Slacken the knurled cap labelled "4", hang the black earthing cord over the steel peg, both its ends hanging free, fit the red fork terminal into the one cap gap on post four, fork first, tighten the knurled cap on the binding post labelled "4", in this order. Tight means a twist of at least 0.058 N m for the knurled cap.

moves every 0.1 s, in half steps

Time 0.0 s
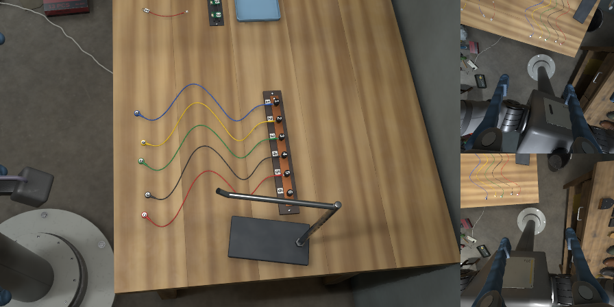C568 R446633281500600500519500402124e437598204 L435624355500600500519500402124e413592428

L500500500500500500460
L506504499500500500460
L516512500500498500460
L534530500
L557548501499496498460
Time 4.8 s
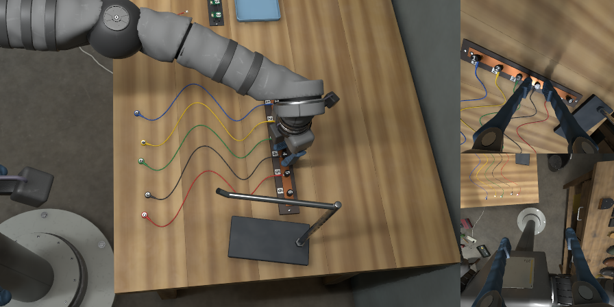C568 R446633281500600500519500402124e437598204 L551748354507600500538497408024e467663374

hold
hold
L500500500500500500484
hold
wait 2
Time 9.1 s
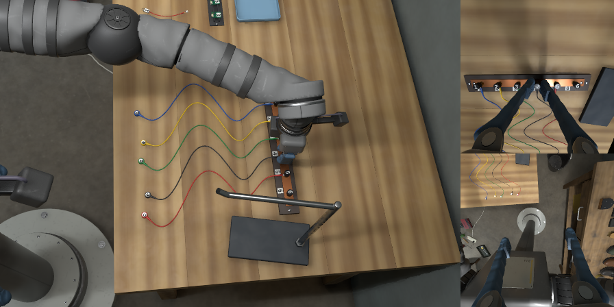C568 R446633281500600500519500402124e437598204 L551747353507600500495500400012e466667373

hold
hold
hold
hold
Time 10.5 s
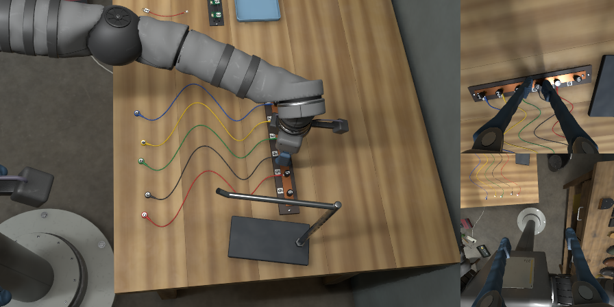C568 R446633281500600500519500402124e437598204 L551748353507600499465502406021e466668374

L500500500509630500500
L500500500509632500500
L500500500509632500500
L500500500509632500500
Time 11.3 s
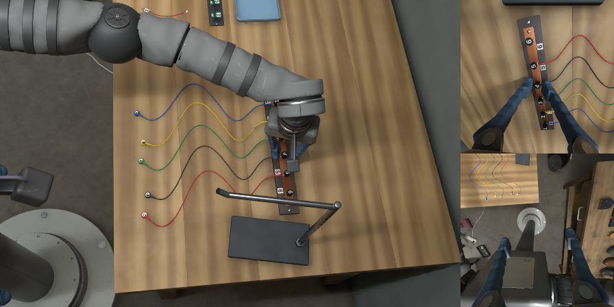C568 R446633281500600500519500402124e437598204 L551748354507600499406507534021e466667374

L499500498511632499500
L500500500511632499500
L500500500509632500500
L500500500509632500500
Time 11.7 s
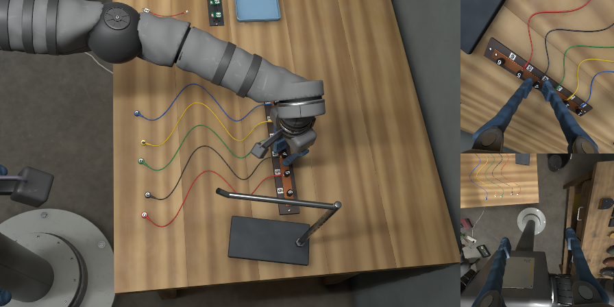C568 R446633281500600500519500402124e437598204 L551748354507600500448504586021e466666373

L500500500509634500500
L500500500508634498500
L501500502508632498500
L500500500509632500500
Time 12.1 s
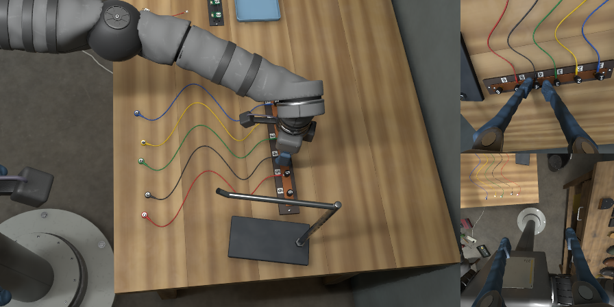C568 R446633281500600500519500402124e437598204 L551748354507600500533498594021e467666374

L500500500509632500500
L500500500509632500500
L500500500509632500500
L500500500509632500500
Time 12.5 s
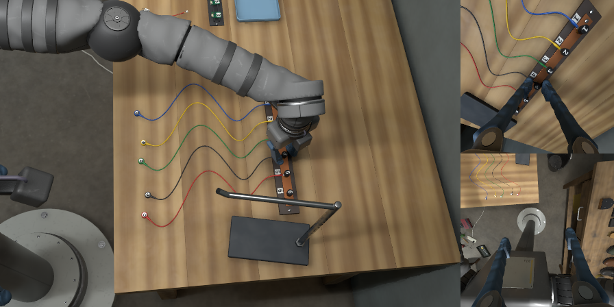C568 R446633281500600500519500402124e437598204 L550748354507600500590494543021e467665373

L500500500509632500500
L500500500509632500500
L500500500509632500500
L500500500509632500500
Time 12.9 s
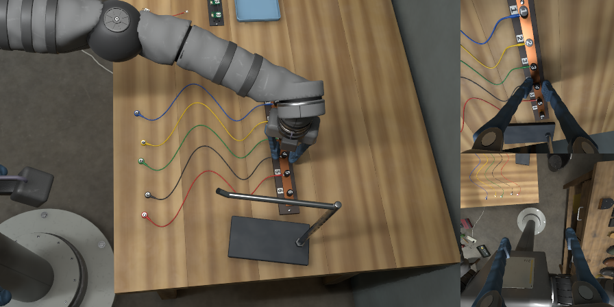C568 R446633281500600500519500402124e437598204 L551748354507600500594493467021e467665373

L500500500509632500500
L500500500509634500500
L500500500506614499500
L500500500504572500500
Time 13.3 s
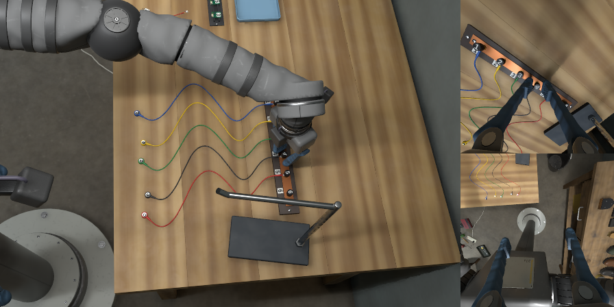C568 R446633281500600500519500402124e437598204 L551748353507600499549496413021e467664373

hold
hold
L500500500500502500500
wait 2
L500498500500500500487
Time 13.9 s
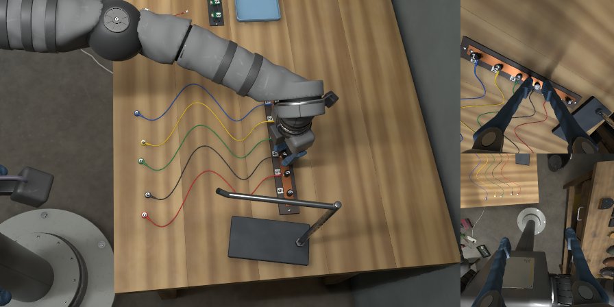C568 R446633281500600500519500402124e437598204 L551748354507600500541497409021e467664373

hold
hold
L500500500
hold
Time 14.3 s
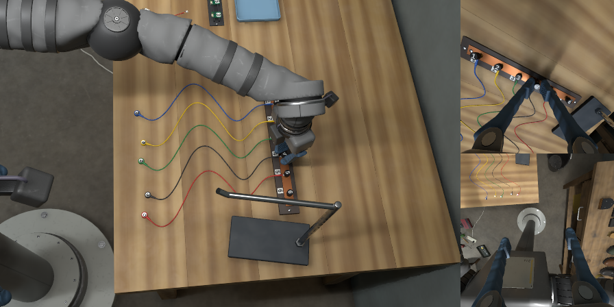C568 R446633281500600500519500402124e437598204 L551748353507600499541496409013e467664373

hold
L500500500500494500500
L500500500498460501500
L500500500496416500500
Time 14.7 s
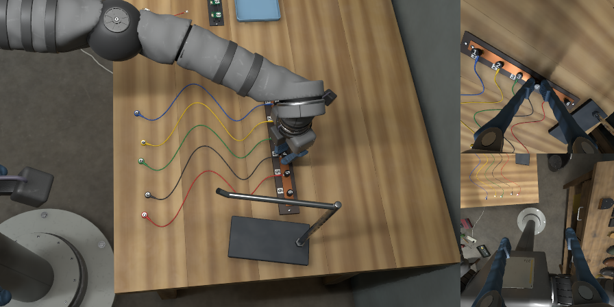C568 R446633281500600500519500402124e437598204 L551748353507600500552496415012e467664373

L500500500491384500500
L500500500491370500500
L500500500489366501500
L500500500491364500500
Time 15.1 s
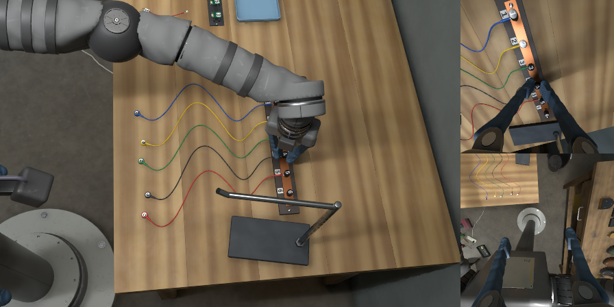C568 R446633281500600500519500402124e437598204 L550748353507600500596494474012e467664373

L500500500491364500500
L500500500491366500500
L500500500491366500500
L500500500491364500500
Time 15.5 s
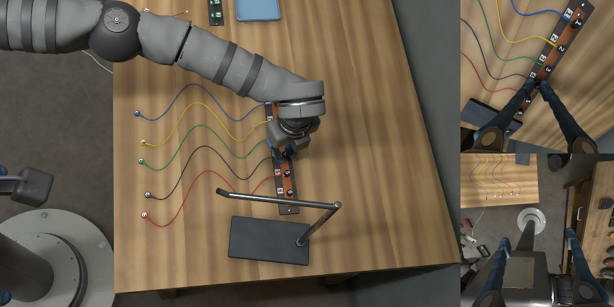C568 R446633281500600500519500402124e437598204 L550748353507600500586494551012e467664373

L501500502491364500500
L501502502491364500500
L501502502491364500500
L501502502491370500500e498510505
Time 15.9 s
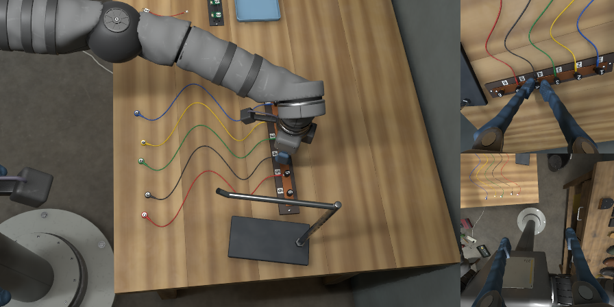C568 R446633281500600500519500402124e437598204 L550747353507600500523498597012e467665373

L501502502493404499500
hold
hold
hold
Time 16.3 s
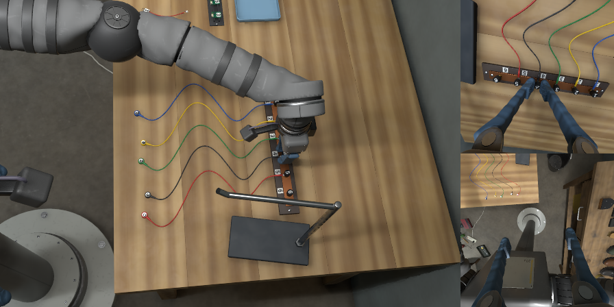C568 R446633281500600500519500402124e437598204 L550747353507600500491501600012e466666374

hold
L501502502500500500510
L501502502500500500509
hold
hold
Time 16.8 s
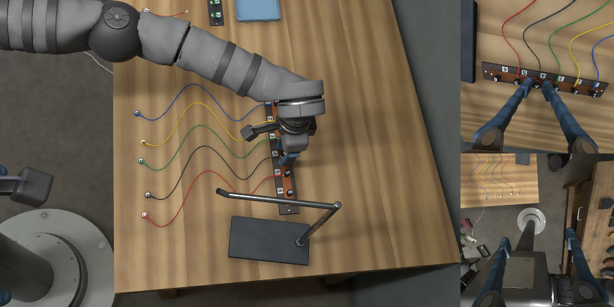C568 R446633281500600500519500402124e437598204 L551748354507600500491501600021e466666374

L499500498
L492500498499500503500
L480500497500500504500
L466500496501500506500
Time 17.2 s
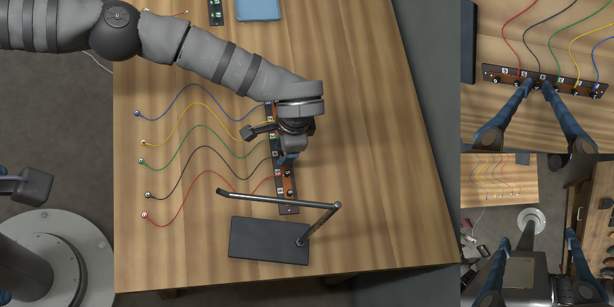C568 R446633281500600500519500402124e437598204 L549748353506600500491501600021e466666375

L454500495500500509500
L453504498500500509500
L458510498500500509500
L471518497
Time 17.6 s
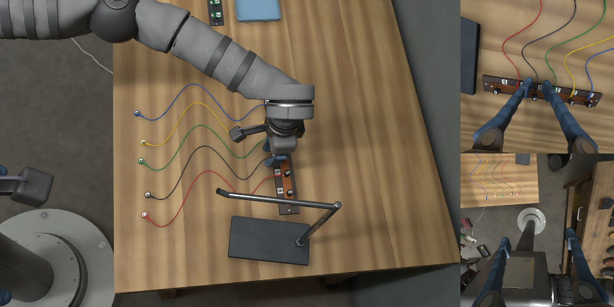C568 R446633281500600500519500402124e437598204 L542748353502600500491500600021e465665383

L483522498
hold
hold
L500502500
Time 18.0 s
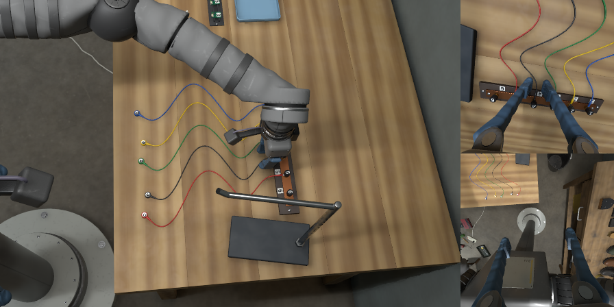C568 R446633281500600500519500402124e437598204 L540751353500600500491500600021e465666384

hold
hold
L500500500500500500479
hold
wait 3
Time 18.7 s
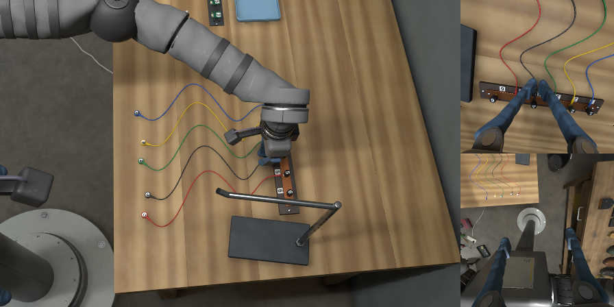C568 R446633281500600500519500402124e437598204 L540751353500600500491500600000e465666384

hold
hold
hold
L493500499
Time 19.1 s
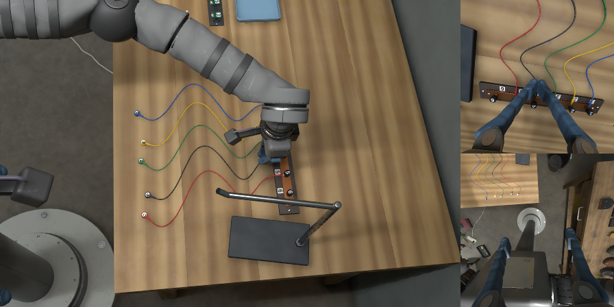C568 R446633281500600500519500402124e437598204 L540751353500600500491500600000e465666384

L485500497
L476500497
L473494497
L469478494498492501500
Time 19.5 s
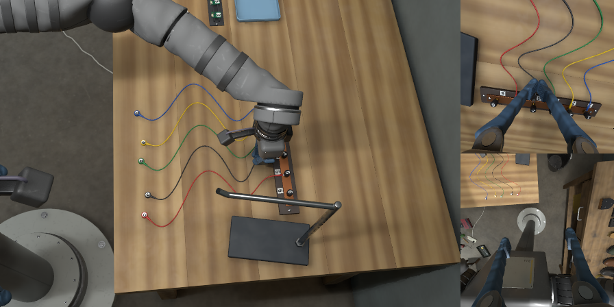C568 R446633281500600500519500402124e437598204 L536751352500600500491500600000e464666389

L467452490498482501500
L463420486500470500500
L458392482501460502500
L454370479501454502500
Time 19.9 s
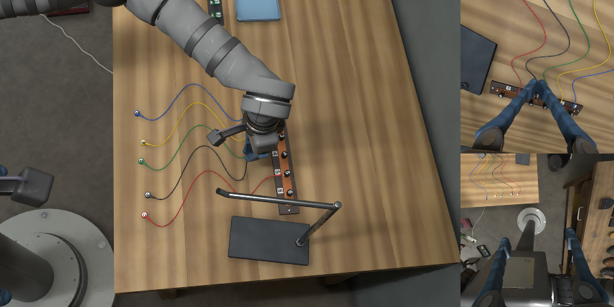C568 R446633281500600500519500402124e437598204 L530737350501600500473500596000e463659397

L454358478499450503500
L450354475499446503500
L445354475499444503500
L438358475499444503500
